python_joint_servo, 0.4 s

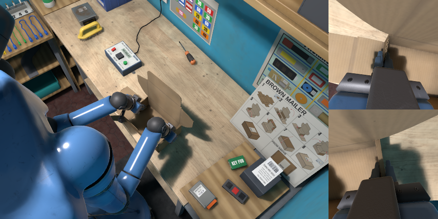R joints -14 -5 107 -11 -83 16, 467 -161 37, 35 -11 -93, -6 -99 10, 16. L joints -25 -4 103 -12 -69 24, 495 68 41, 53 -2 -85, -5 -100 0, 6. Torso joints 818. Base. Camera 56 -467 1188, 38 33 -87, 66 -75 0
right.servo_j([-0.253, -0.093, 1.865, -0.198, -1.457, 0.281])
right.gripper.move(0.016)
left.servo_j([-0.438, -0.071, 1.794, -0.215, -1.210, 0.415])
left.gripper.move(0.006)
torso.move(0.818)
base.move(0.000, 0.000, 0.000)

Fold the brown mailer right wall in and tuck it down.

right.servo_j([-0.276, -0.096, 1.797, -0.249, -1.419, 0.329])
right.gripper.move(0.012)
left.servo_j([-0.435, -0.062, 1.763, -0.217, -1.209, 0.422])
left.gripper.move(0.034)
torso.move(0.817)
